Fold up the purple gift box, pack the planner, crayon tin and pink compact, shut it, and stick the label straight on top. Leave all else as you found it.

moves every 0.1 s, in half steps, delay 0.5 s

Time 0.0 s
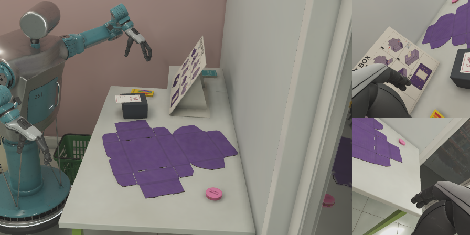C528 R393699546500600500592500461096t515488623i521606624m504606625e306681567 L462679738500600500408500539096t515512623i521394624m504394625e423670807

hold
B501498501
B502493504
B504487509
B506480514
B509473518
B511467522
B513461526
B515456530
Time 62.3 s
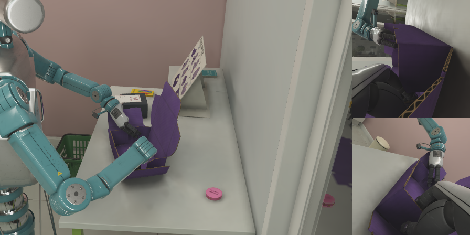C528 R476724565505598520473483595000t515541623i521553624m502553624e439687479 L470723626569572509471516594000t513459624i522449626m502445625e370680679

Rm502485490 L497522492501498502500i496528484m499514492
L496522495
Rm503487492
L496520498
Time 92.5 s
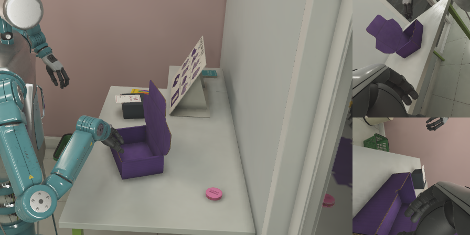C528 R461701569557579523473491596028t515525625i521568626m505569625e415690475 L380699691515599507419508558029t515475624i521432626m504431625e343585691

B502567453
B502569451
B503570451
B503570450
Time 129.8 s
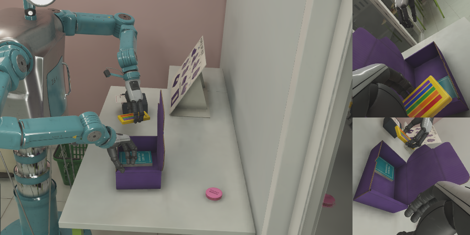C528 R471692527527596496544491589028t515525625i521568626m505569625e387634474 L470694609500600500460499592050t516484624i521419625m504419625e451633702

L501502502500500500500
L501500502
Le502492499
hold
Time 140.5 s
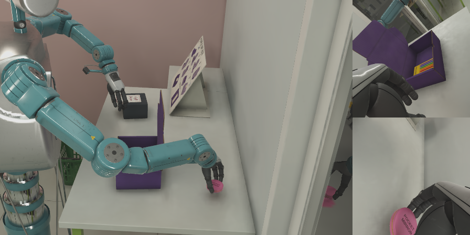C528 R545720544523597490539500592050t515514624i521580625m504579625e464664495 L452697638511599497440509580028t515475625i521432625m504432626e381631703

R414450432
R408456432
R402464436501502502500
R397468443
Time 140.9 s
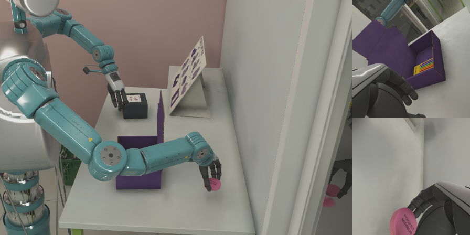C528 R541716542523597490539500592050t515514624i521580625m504579625e462664488 L452697638511599497440509580028t515475625i521432625m504432626e381631703

R389472459
R383474478
R384482512500500503500
R392490546
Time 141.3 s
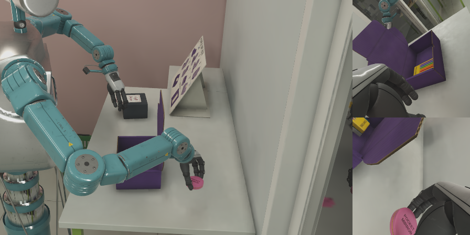C528 R524705528523597490540500592050t515514624i521580625m504579625e450657465 L452697638511599497440509580028t515475625i521432625m504432626e381630703

R411498578
R434504598e517612532
R456510611501502502500e528652564
R472516619e538654594
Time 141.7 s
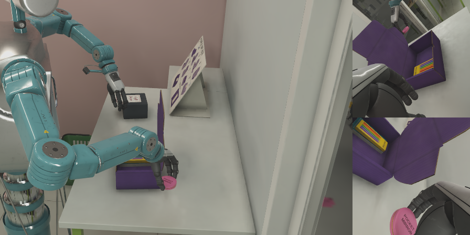C528 R501699519523597490541500591050t515514624i521580625m504579625e436636448 L452697638511599497440509580028t515475625i521432625m504432626e381630703

R483520623
R490524623
R496520604
R498516574
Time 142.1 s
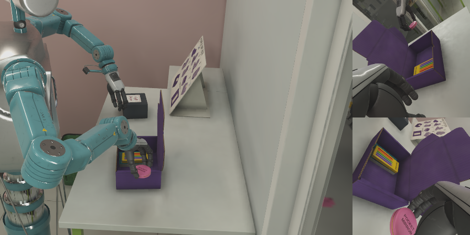C528 R482698534522597490541500591050t515514624i521580625m504579625e436641449 L451697638511599497440508580028t515475625i521432625m504432626e381631703

R501508537
hold
R500500500
R500500500
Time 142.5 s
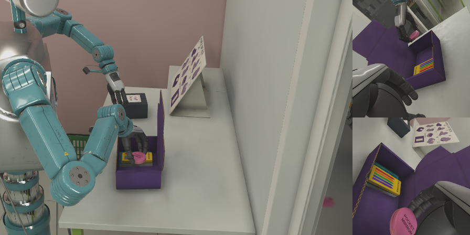C528 R478702559522597490542500591050t515514624i521580625m504579625e444670472 L452697638511599497440508580028t515475625i521432625m504432626e381631703

hold
R499518498
R501548494
R501570492
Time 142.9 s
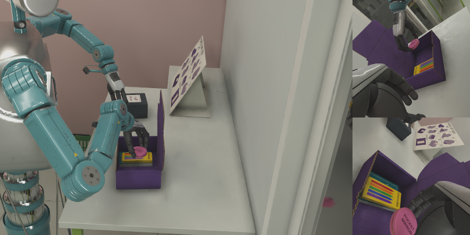C528 R478704569522597490541500591050t515514624i521580625m504579625e447676483 L452697638511599497440508580028t515475625i521432625m504432626e381631703

R501574494
R500568497
R499562498
R500548500
R500528500
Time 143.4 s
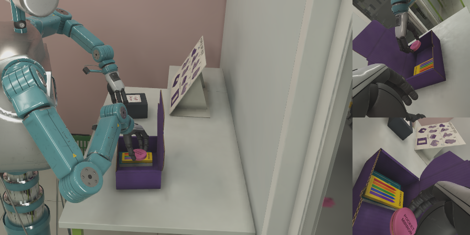C528 R478709569522597490541500591050t515514624i521580625m504579625e445677482 L452697638511599497440509580028t515475625i521432625m504432626e381631703

R500510500t501509499i500494499m500496499
Rt500501500i500499500m500499500
R498500501t500499500i500501500m500501500
Rt500499500i500502500m500502500
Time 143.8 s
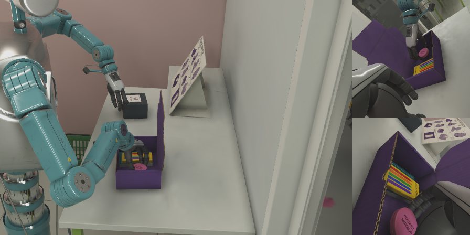C528 R478725568521597490541500591050t515514624i521580625m504579625e439680481 L452697638511599497440509580028t515475625i521432625m504432626e381631703

Rt500499500i500503500m500503500
Rt500498500i500503500m500503500
Rt500492500i500507500m500508500
Rt500493500i500505500
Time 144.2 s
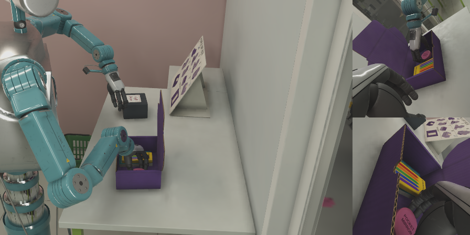C528 R478727568522597490541500591051t515513624i521580625m504579625e438681481 L452697638511599497440509580028t515475625i521432625m504432626e381631703

hold
hold
hold
hold
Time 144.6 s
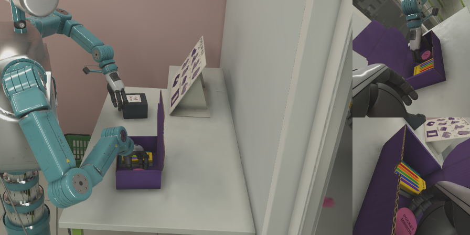C528 R478727568522597490541500591056t515512625i521583625m504582625e438681481 L452697638511599497440509580028t515475625i521432625m504432626e381631703

R502492499
R500482500
R500458500
R500434500t500502500i500497500m500497500
R502412499t500508500i500492500m500492500
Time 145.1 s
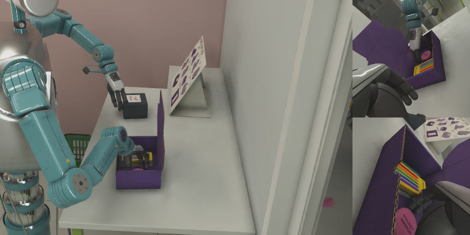C528 R478727568522597490541500591069t515505625i521588625m504589625e438681481 L452697638511599497440509580028t515475625i521432625m504432626e381631703

R500402500t500512500i500488500m500488500
R500416500t500511500i500488500m500488500
R500442500t500510500i500488500m500488500
R500470500t500510500i500495500m500494500
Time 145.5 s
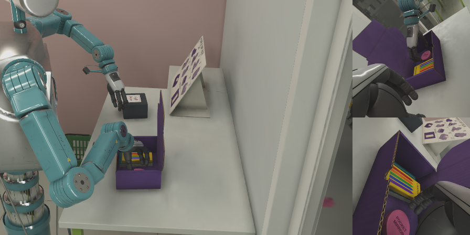C528 R478721568522597490541500591069t515505625i521588625m504589625e440680481 L452697638511599497440509580028t515475625i521432625m504432626e381631703

Rt500508500i500495500m500495500
Rt500503500i500497500m500497500
Ri500498500m500499500
Rt500507498i500494499m500497499
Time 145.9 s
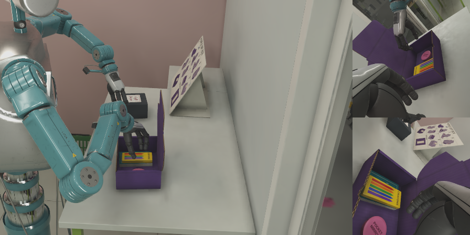C528 R478703568522597490541500591045t515516625i521576625m504576625e446676481 L452697638511599497440509580028t515475625i521432625m504432626e381631703

Rt500503499i500498500m500499500 B499501495
Rt500508498i500495499m500497499 B494502481
Rt500498501i500502501m500500501 B488503463
Ri500502500 B483504450
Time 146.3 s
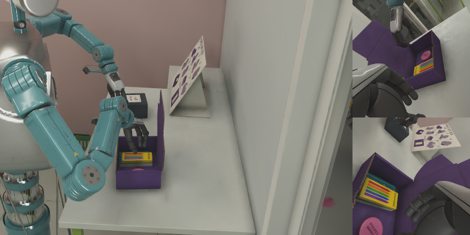C528 R478701568522597490541500591031t515524625i521569625m504570625e448675482 L452697638511599497440509580028t515475625i521432625m504432626e381631703

B482504444
B483504447
B486503457
R501500502499500498500 B492502475
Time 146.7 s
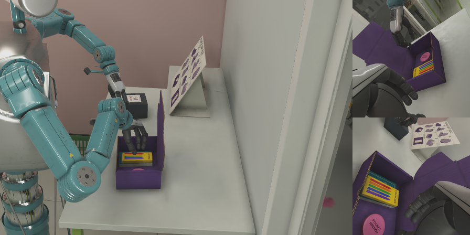C528 R476701564521597489545500589022t515529623i521565625m504568625e445675480 L453697635510599497443509582028t515475625i521432625m504432626e383631703

hold
hold
hold
R499500498
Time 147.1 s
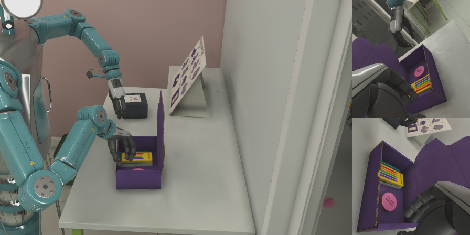C528 R466701546519597486559500581027t515526625i521568625m504568626e422675469 L454697620510599495457508590028t515475625i521432625m504432626e397631699

hold
hold
hold
hold
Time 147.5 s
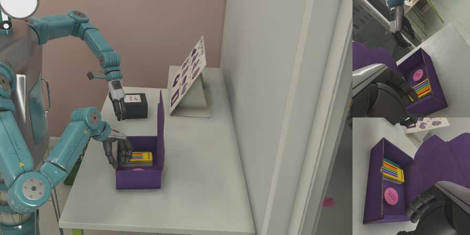C528 R465701544520597485561500579027t515526625i521568625m504568626e416675467 L455697618510599495460508591028t515475625i521432625m504432626e400631697

Le491522502
Le486538501
Le484542499
Le486540498
Le486540495
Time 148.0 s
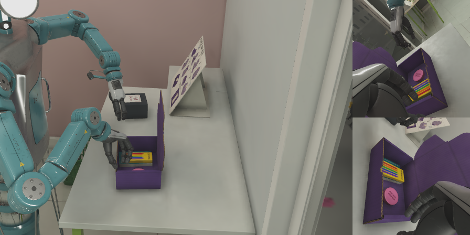C528 R464701543520597485561500579027t515526625i521568625m504568626e416675467 L455697617510599495460509591028t515475625i521432625m504432626e400631697

Le486540495
Le487540492
Le486544491
Le486544488
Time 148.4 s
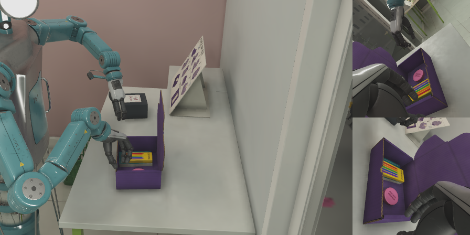C528 R464701543520597485561500579027t515526625i521568625m504568626e416675467 L455697618510599495460508591028t515475625i521432625m504432626e398637697

Le486548485
Le487550482
Le486552478
Le485554474
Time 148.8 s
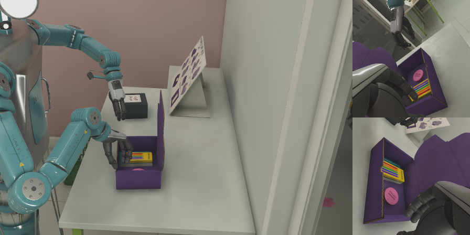C528 R464701543520597485561500579027t515526625i521568625m504568626e416675467 L455697617510599495460509591028t515475625i521432625m504432626e395645696

Le487556470
Le492540476
hold
hold
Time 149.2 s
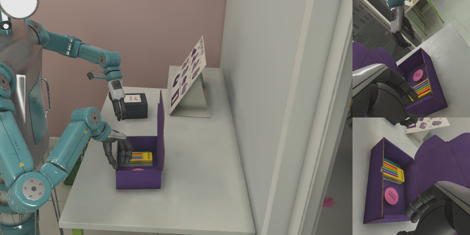C528 R464701543519597485561500579027t515526625i521568625m504568626e416675467 L454697617510599495460509591028t515475625i521432625m504432626e391658692

hold
hold
R510468510505504504500 L502500483494488505500
R520434520512508506500 L502500466487474510500
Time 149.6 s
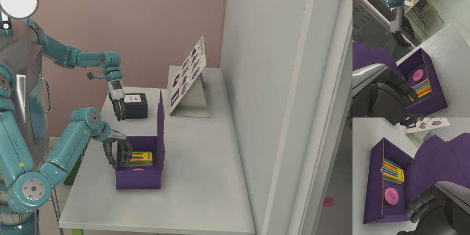C528 R464701543519597485561500579027t515526625i521568625m504568626e416675467 L455697617510599495460509591028t515475625i521432625m504432626e389665688

R529408528519514508500 L503502450481460514500
R531394531524520512500 L504502442478452517500
R534386535532526516500 L503504438474448519500
R535388536539530518500 L500506437474448519500
R537398535546534521500 L500506437476448518500
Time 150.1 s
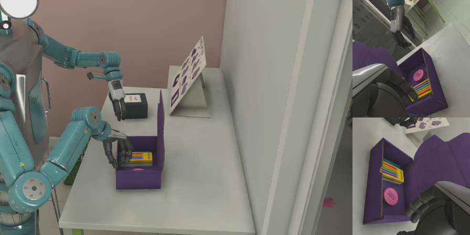C528 R465699544518597486562500579027t515526625i521568625m504568626e417675468 L455697616509599494457510590028t515475625i521432625m504432626e389666687

R540408533548536521500 L501506434476448518500
R549422531550536523500 L504508432474448519500
R560434530550536523500 L507512432474448519500e478560401
R572454529550538523500 L509520433476448518500
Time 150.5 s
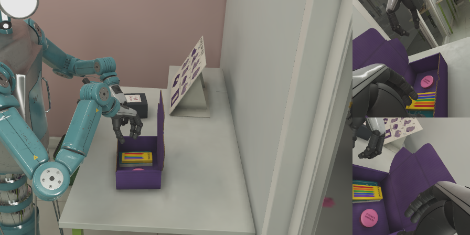C528 R471677551509600502572492569027t515526625i521568625m504568626e429672477 L455697604501598480429515569028t515475625i521432625m504432626e390675680

R575478526547536522500 L512528433478450517500
R564506519539532518500 L512536446481458514500
R548526511530524513500 L512538463486466511500e476516448
R526524505516514505500 L507526480491480504500e487506480
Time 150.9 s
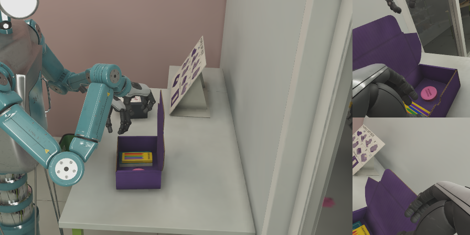C528 R479657560498594535589486544027t515526625i521568625m504568626e437669488 L455698590498593462407512535028t515475625i521432625m504432626e387687665

R510512503 L502510493e496502495
hold
R498502501500500500500
hold
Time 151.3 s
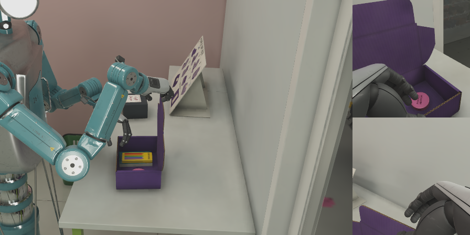C528 R494651566496577564598491516027t515526625i521568625m504568626e437672497 L457704576502585447400503499028t515475625i521432625m504432626e381696644

R500514507 L499512496
R500538523498500501500 L502532486e497500500
R499554526t500506500i500496501m500494500 L503544480t500494500i500505500m500506500e498500501
R498554514 L502542483
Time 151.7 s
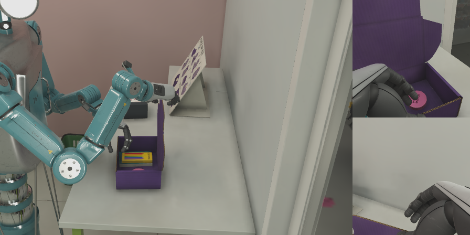C528 R497654567499572570599493509027t515526625i521568625m504568626e435675499 L458707573506583444400500490028t515475625i521432625m504432626e380697641

R500544503t500506500i500495500m500494500 L500532487t500494500i500506500m500506500
R500528500t500503499i500496499m500498499 L501518492t500496499i500503499m500502499
R500516500t501512496i500490497m500495498 L500508497t501487496i500509497m500505498
Rt500504500i500495500m500495500 Lt500495500i500505500m500505500
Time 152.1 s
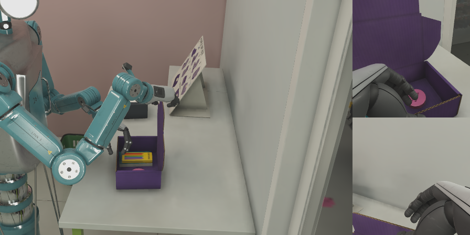C528 R497657569498572570599493509027t515526625i521568625m504568626e434676500 L459710572506583444400500491028t515475625i521432625m504432626e379697641

Rt499501501 L500500500i500502501
Rt499498502i500498501m500497501 Lt499506502i500500502m500503501
Rt499502501i500496500m500495500 Lt500505500i500504500m500505500
Rt500504500i500495500m500495500 Li500506500m500505500
